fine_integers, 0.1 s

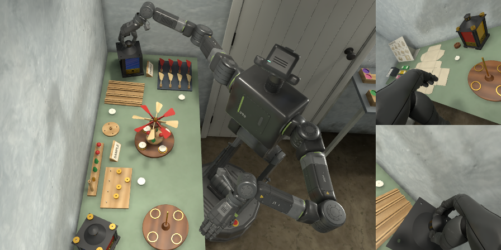R 137 -800 260, 1 1 -100, 88 -48 1, 22, tips 15 28 124, 23 64 126, 6 65 125, -10 43 56, -22 42 51. L 483 203 287, 0 0 -100, -100 0 0, 96, tips 15 12 123, 21 -106 124, 4 -106 125, -13 -107 122, -28 -104 102. Base. Camera 939 374 1521, -45 -37 -81, -74 67 10
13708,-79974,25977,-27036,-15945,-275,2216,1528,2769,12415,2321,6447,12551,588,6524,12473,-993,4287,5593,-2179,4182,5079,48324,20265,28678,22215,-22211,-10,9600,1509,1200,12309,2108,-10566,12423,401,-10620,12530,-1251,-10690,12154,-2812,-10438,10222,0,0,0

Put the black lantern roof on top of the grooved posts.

10275,-83671,24630,-26976,-16127,-216,762,1730,4966,11719,2148,5231,12156,570,5564,12080,-1005,4311,5584,-2107,4103,5142,48331,20293,28691,22206,-22201,-22,9600,1509,1200,12308,2108,-10566,12423,401,-10620,12530,-1251,-10690,12154,-2812,-10438,10221,7,13,1
